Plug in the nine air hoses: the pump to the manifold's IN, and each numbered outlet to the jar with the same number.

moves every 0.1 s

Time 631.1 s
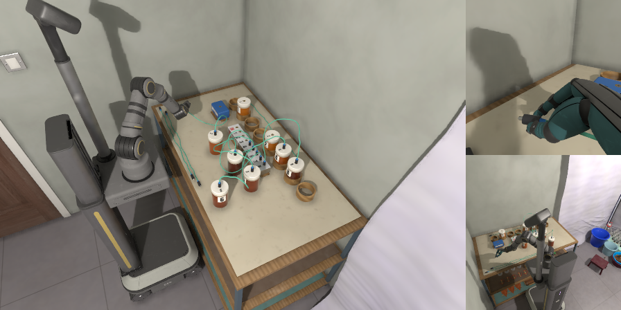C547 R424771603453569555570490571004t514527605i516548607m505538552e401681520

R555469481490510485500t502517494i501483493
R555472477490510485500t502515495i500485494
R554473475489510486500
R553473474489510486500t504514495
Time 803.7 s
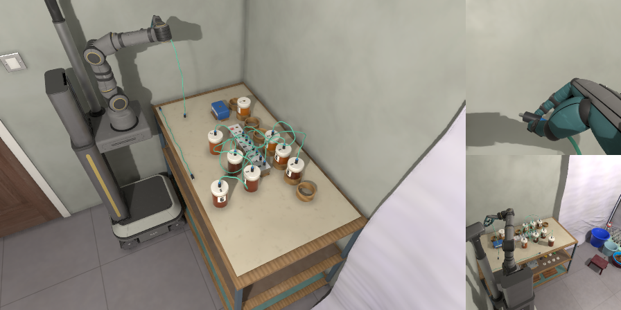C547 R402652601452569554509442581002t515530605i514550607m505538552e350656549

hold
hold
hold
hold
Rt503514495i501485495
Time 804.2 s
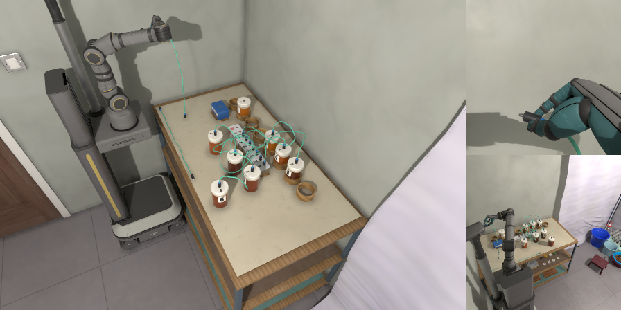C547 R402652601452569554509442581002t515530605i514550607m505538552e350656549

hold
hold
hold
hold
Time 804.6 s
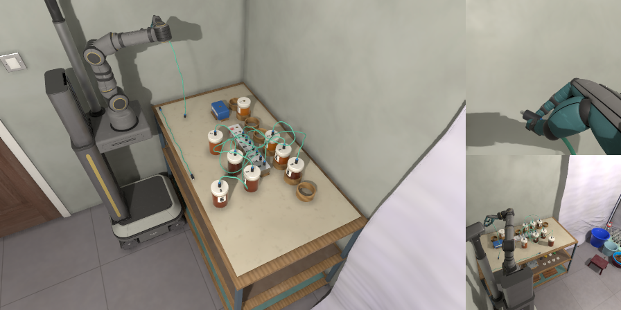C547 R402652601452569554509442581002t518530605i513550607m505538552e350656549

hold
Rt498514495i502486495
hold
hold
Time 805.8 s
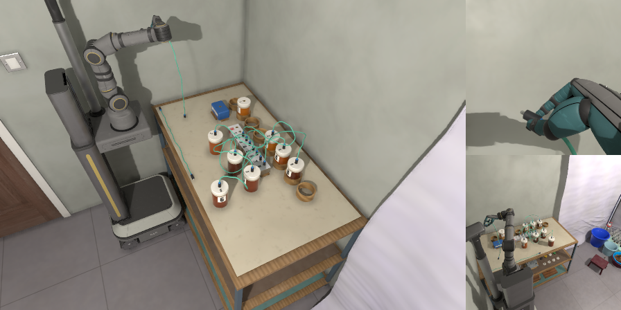C547 R402652601452569554509442581002t517530605i513550606m505538552e350656549

hold
hold
hold
hold
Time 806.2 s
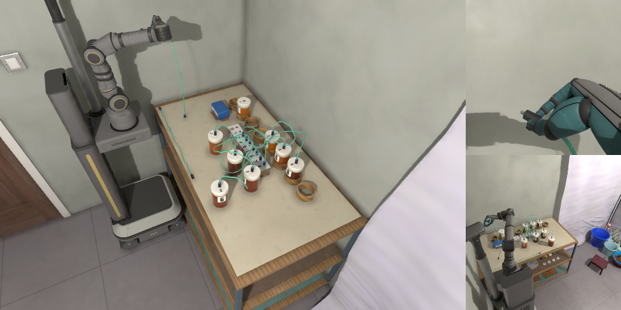C547 R402652601452569554509442581002t517530605i513550606m505538552e350656549

hold
hold
Rt498514495
hold
hold
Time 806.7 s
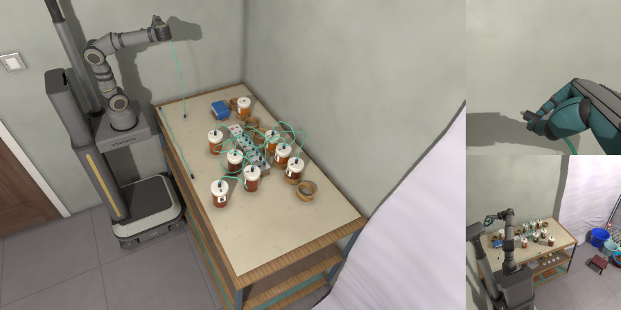C547 R402652601452569554509442581002t516530605i513551606m505538552e350656549

hold
hold
hold
hold
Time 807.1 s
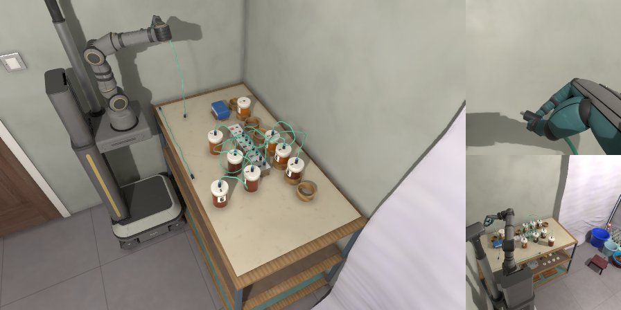C547 R402652601452569554509442581002t516530605i513551606m505538552e350656549

hold
hold
hold
hold
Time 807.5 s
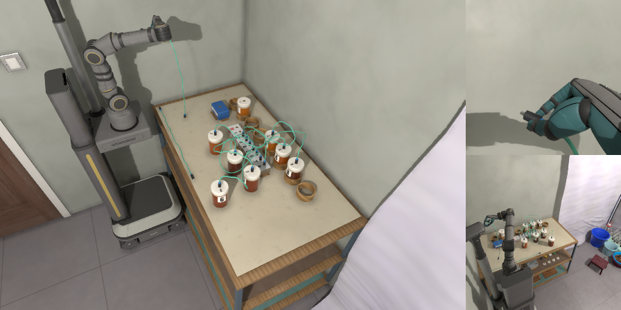C547 R402652601452569554509442581002t516530605i513551606m505538552e350656549

hold
hold
hold
hold
hold
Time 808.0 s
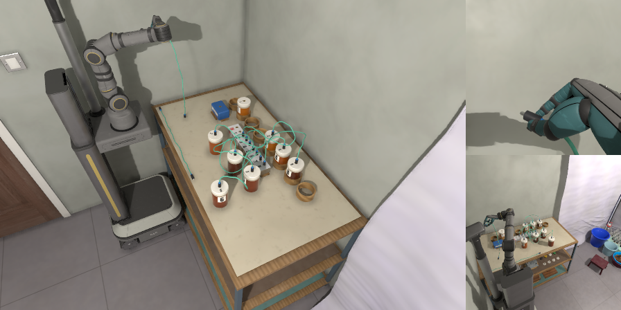C547 R402652601452569554509442581002t515530605i513551606m505538552e350656549

hold
hold
hold
hold
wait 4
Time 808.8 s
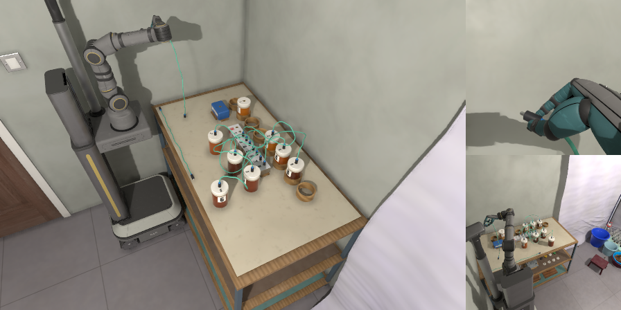C547 R402652601452569554509442581002t515530605i513551606m505538552e350656549

hold
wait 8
R504502498499501498500
R508506497498502496500t499513495
R515512494495503492500
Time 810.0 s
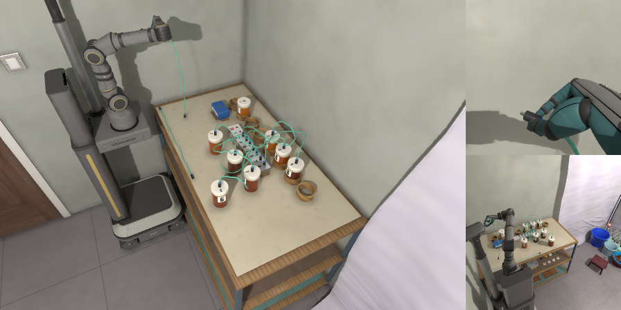C547 R403653601453570554508442581002t515530605i513551606m505538552e350656549

R520517492493504489500i502487496
R526521489492505485500t499512496
R529525487491506483500
R531527486491506481500
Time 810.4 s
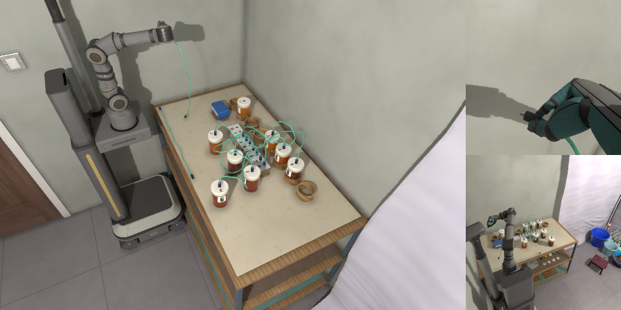C547 R411660598468580550504449586002t514530605i513551607m505538552e352656550

R531528487490506481500t500513496i503486496
R533529487490506481500t500515495i503484495
R534531487491507481500t501517494i503482494
R537535487491509482500t501519492i502480492
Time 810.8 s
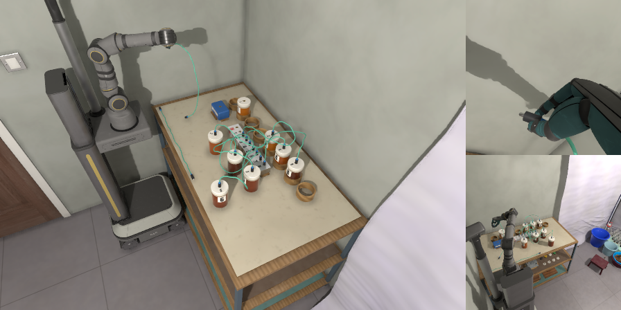C547 R423671593491590542500458591002t514530605i514551607m505538552e354656551

R540539487491512483500t502521491i503479491
R543541487491514484500t502523490i504477490
R544543488491514485500
R544543488491514486500t502522491
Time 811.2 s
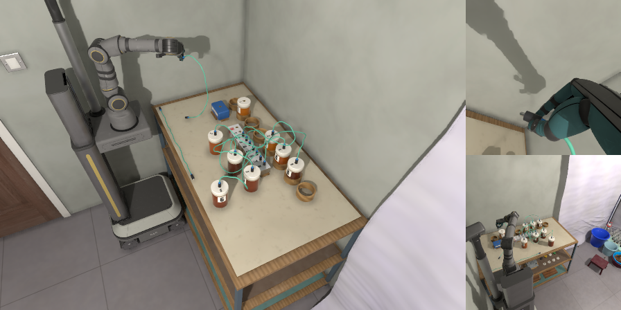C547 R438685588514594532506467594001t514530605i513550606m505538552e355656552

R544543489491514486500
R544544489490514486500
R545544489490514486500
R545544489489513486500
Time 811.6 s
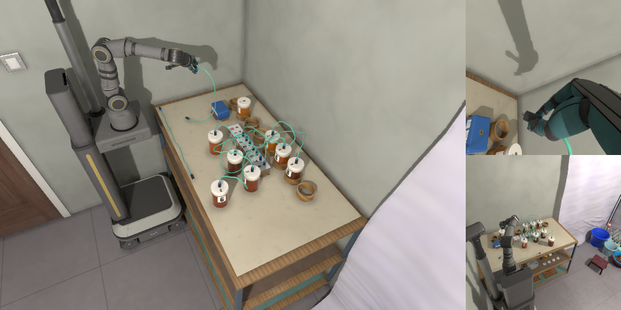C547 R453700584533593518517476596001t515530605i513550606m505538552e359656553

R545544489489513486500
R544544489489513487500
R544544490489513487500
R545544490489512487500
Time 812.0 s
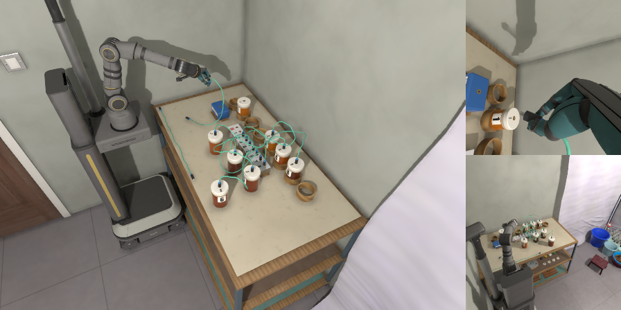C547 R469715579549587500528484595001t515530605i513550606m505538552e366657557

R545545490488511487500
R544546489488510489500
R543547489488509490500e538518518
R540549487489507492500e541522517
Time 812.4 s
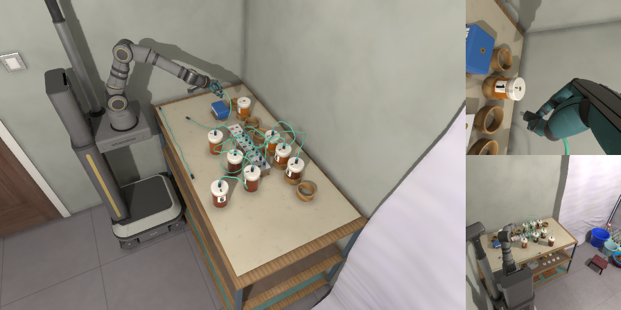C547 R485731575559579482537493592001t515530605i513550606m505538552e379662563

R537551486491505494500
R534553484492503496500
R532554484493501497500
R530554484493500498500
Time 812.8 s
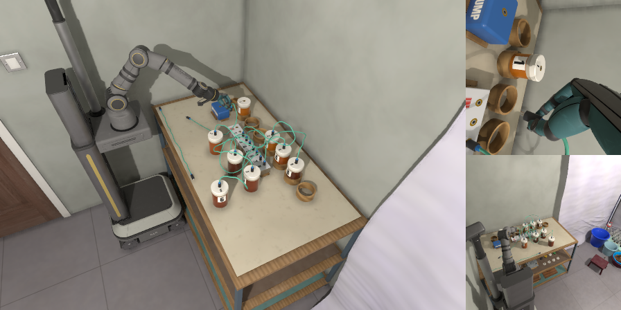C547 R497749569562573471541501591001t515530605i513550606m505538552e393672567

R529552485494500499500
R526545487495500499500
R522538489496500499500
R516527493497500498500
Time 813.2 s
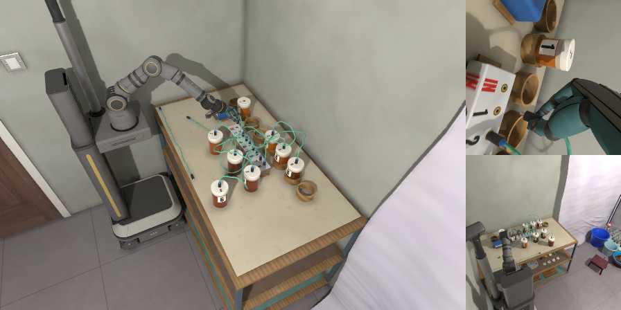C547 R506765564563570466541508591001t515530605i513550606m505538552e405684567

R511519495498500499500
R506510498
Rt501516494i503483494
Rt500511496i502488496
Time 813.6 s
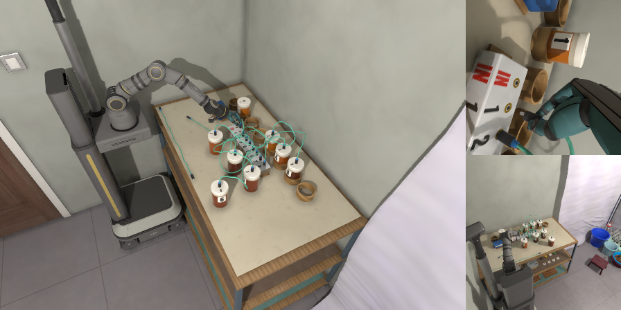C547 R509771563563569464541509591001t515530605i513550606m505538552e408689567

Rt500512496
Ri502488496
hold
hold
R500499499
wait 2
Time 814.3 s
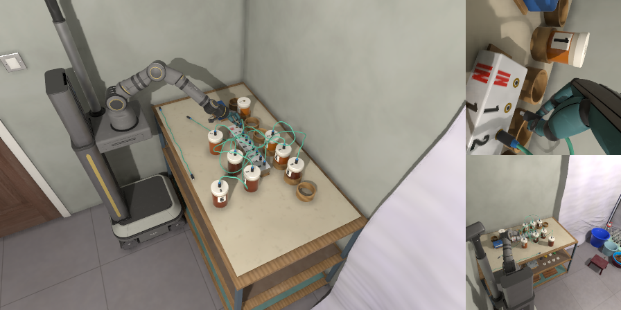C547 R509771563563569464541509591002t515530605i513551607m505538552e408689567

R498504500500500497500
R496508499500500495500
R496512499500500494500
R498511499
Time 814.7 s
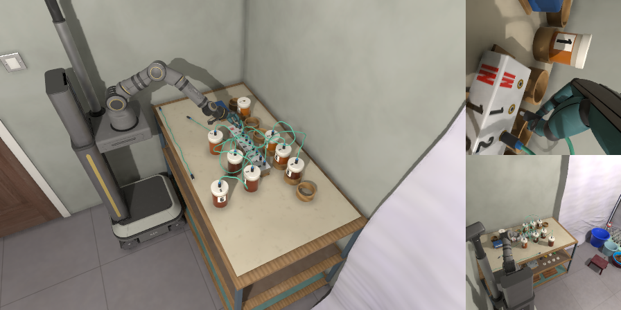C547 R508773562566566465541507591002t515530605i513551607m505538552e408690568

R499510500
R500508499
R500506499
R500504499
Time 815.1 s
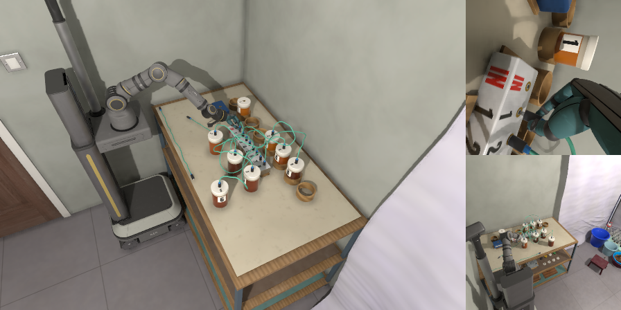C547 R508776562567565465541507591002t515530605i513551607m505538552e409692568

R500503500
R500503500
hold
Rt500513496i502487496
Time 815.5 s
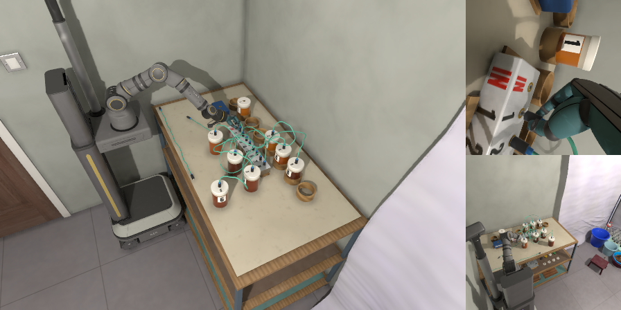C547 R508777563567565465541507591002t515530605i513551607m505538552e409692569

Rt501515495i503484495
Rt501517494i503482494
Rt501518492i503480492
Rt502523490i505475489
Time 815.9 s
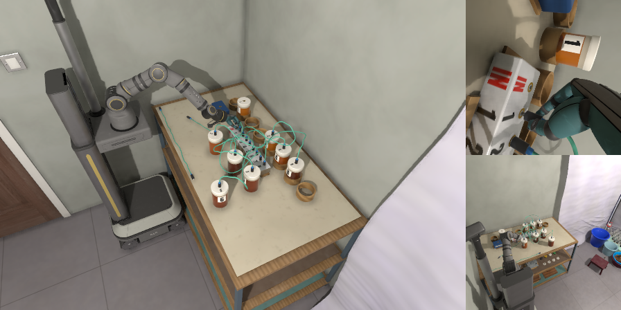C547 R508777563567565465541507591001t515531605i513551607m505538552e409692569

R500501499501500500500t503532482i507466481m500500501
R500502499502500500500t503533482
R500503498
R500505498502500501500
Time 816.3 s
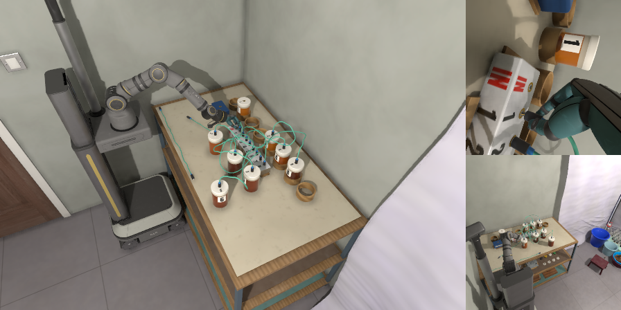C547 R508777562568565466541505591000t515531604i513551606m505538553e409692568

R500508498
R500510498m500500499
R500510498i508466480
R500509498
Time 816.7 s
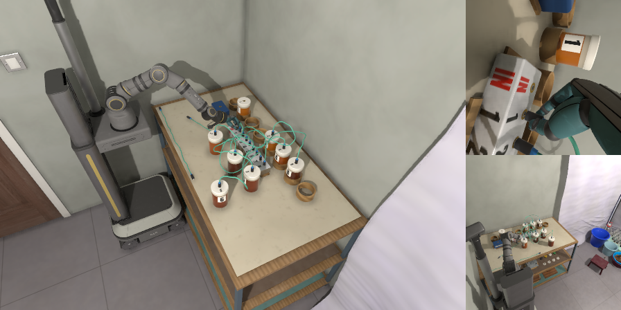C547 R508778562568566467541504591000t514532604i513551607m506538553e410693568

R500509498500500501500
hold
hold
hold
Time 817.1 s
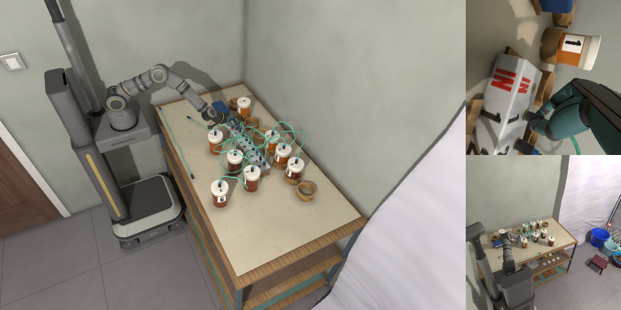C547 R508779562568566467541503591000t513532604i513551606m506538552e410694568

R500506498
hold
Rt506532482
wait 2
R500505498500500501500
R499506498
R498507498
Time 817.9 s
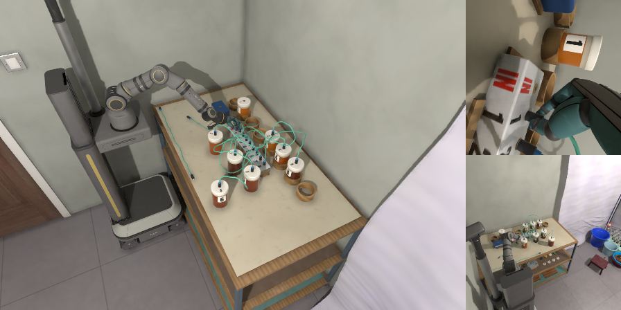C547 R508779562568566467541503591000t514532604i513551606m506538552e410694567

R498508498
R499508497
R500508496
R501508497
R501508498
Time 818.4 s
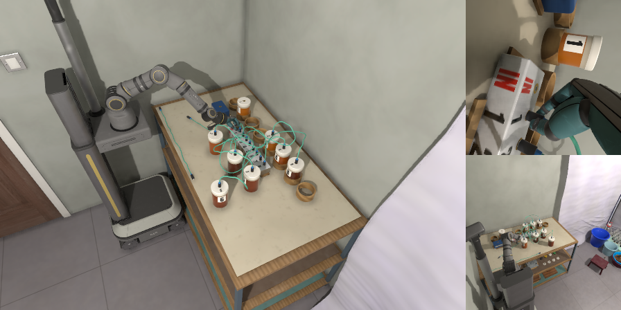C547 R508779562568566467541503591000t514532604i513551606m506538552e410694567

R501508500
R500506500
R500502499
R500500498
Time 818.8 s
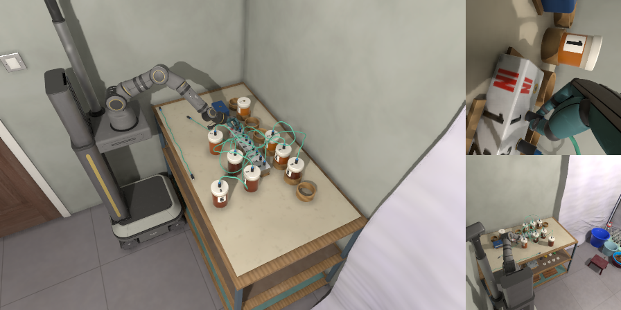C547 R508779562568566467541503591000t514532604i513551606m506538552e410694567

R499498499
R499498499500500501500
hold
hold
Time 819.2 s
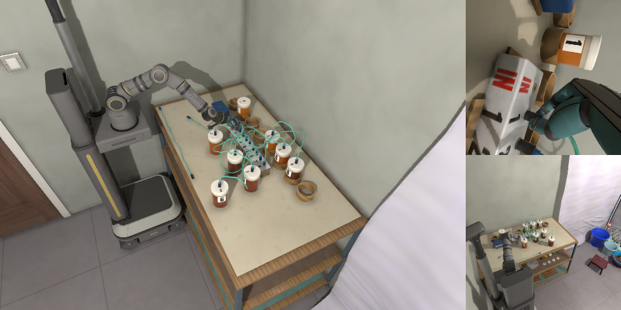C547 R508779562567566467541504591000t515532604i513551606m506538552e410694567

hold
Rt502517493i503481493
R499500499t499500500i500500501
Rt500499500i500501500
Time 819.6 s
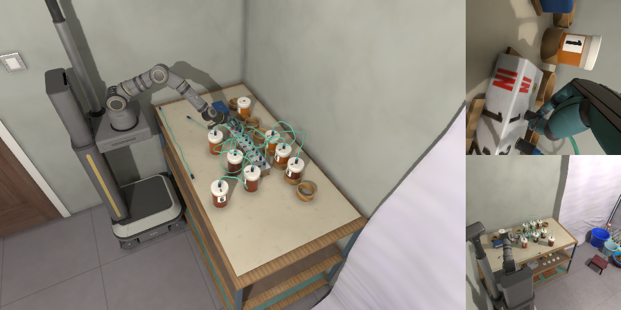C547 R508779562567567467541504591002t515531604i512553607m506538552e410693567

R499500500t500498500i500501499
R497498502t500498500i500500499
R494494503t500497500i500501499
R488488505t499492500i500506498m500498503
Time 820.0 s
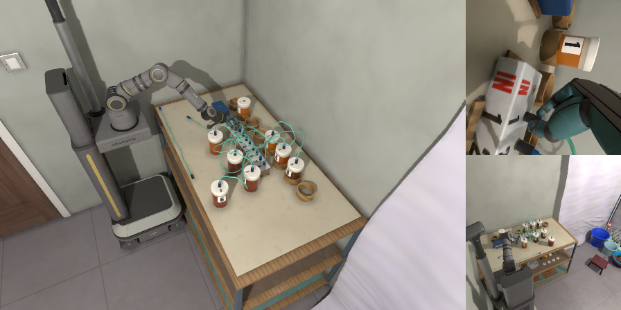C547 R507777563567567467541504591005t515528604i512555607m506537552e409692568

R484481507t498492500i500506498m500499506
R479470508i500504499m500499504
R477460506i500501500m500500505
R478451501m500500505
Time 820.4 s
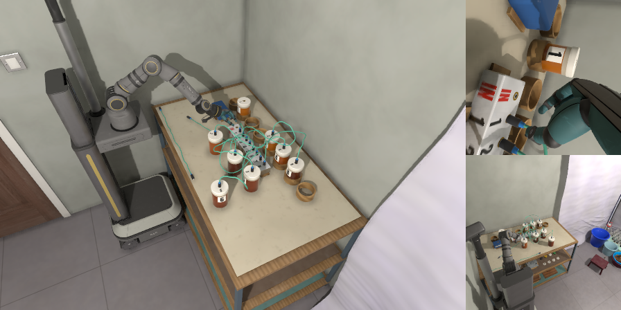C547 R500767565567566467541504591014t513521604i512559605m506536558e403683569

R482447495i500499500
R486450493m500500502
R490458493m500501501
R494474495m500501501
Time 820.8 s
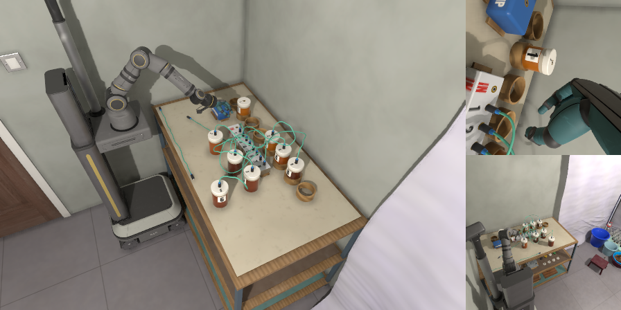C547 R495751563567566467541503591014t513521604i512559605m506536561e393671565

hold
hold
hold
R497493491500502500500
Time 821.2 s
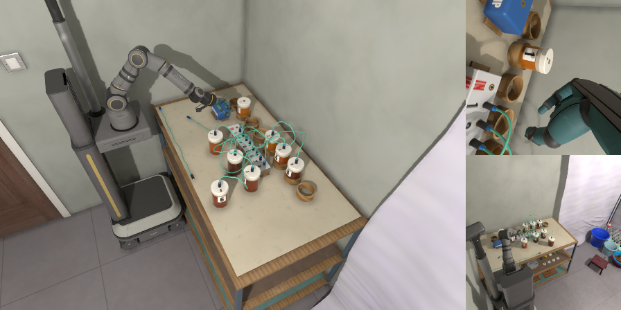C547 R494749563567567467541504591014t513521604i512559605m506537562e391670564

R493485482500504500500
R489473468501507500500
R487466460502508500500
R486462454502509500500
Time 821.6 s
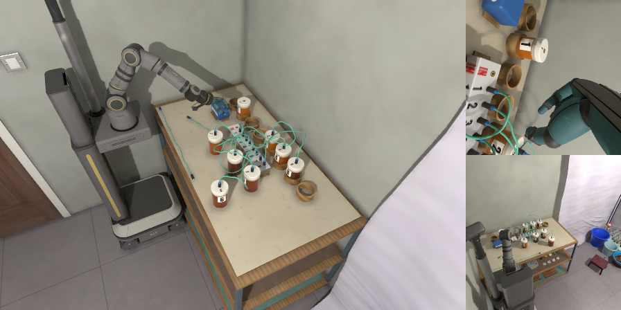C547 R491740552565567463548502588014t513521604i512559605m506537562e386666561

R486462451502510500500
R484466450502511501500
R481471448502512501500
R477480447502512500500
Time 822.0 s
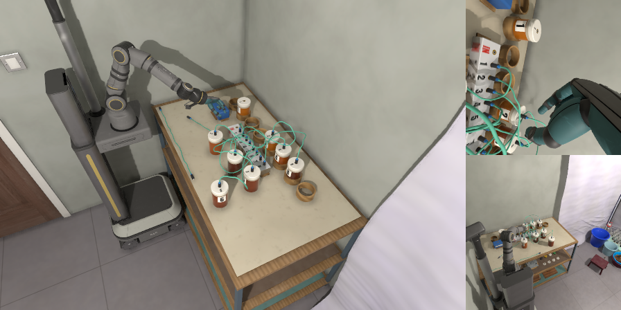C547 R484728534559568457559501581014t513521604i512559605m506537562e378661557

R473490446502513500500
R471503447502513500500
R470515450502513500500
R470527455502512500500
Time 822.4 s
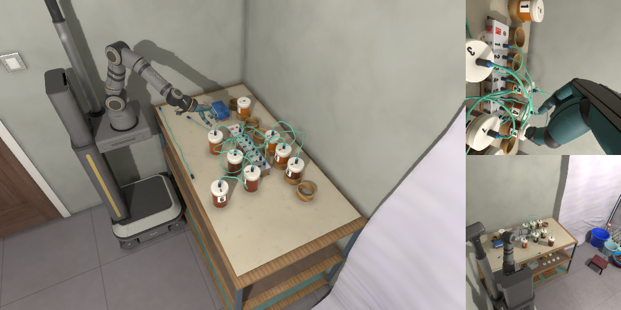C547 R474730516552569450570498571014t513521604i512559605m506537562e373659553

R471536460502511500500
R472543464502510500500
R473547468502510500500
R474550470501509500500
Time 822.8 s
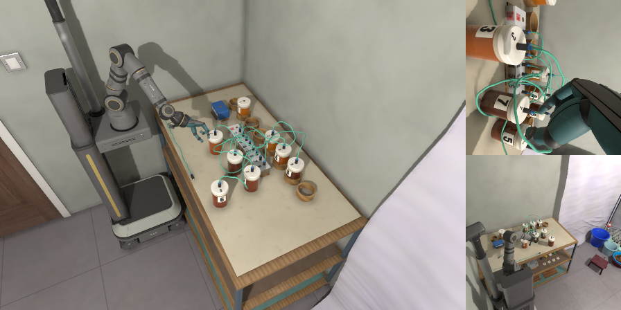C547 R464745503546570446579496562014t513521604i512559605m506537562e377661551

R475551473501509500500e533517496
R476553476501508500500
R476554477501508500500
R476554479501508500500
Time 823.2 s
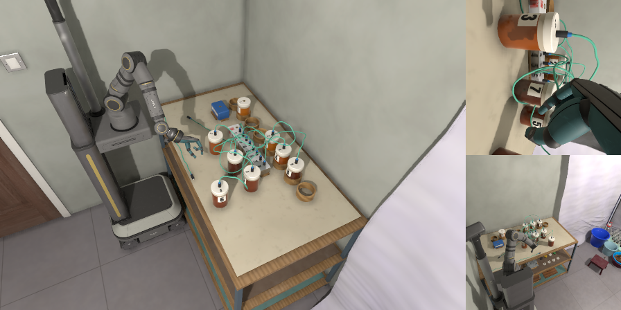C547 R455763494541571443584495554014t513521604i512559605m506537562e389667549

R477553480501508499500
R480549484501506499500
R483542486501505500500
R488532491500504500500
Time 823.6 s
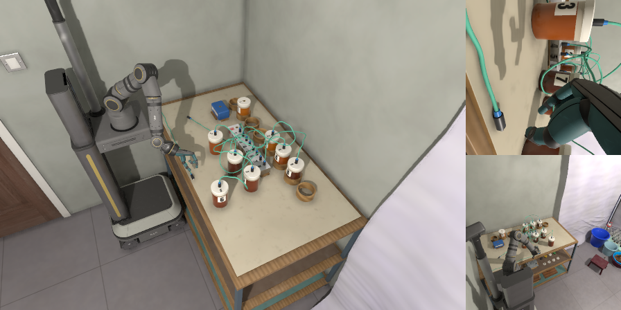C547 R448779488537572441588494547014t513521604i512559605m506537562e400678544

R491523494500503500500
R496513497
hold
R500501500
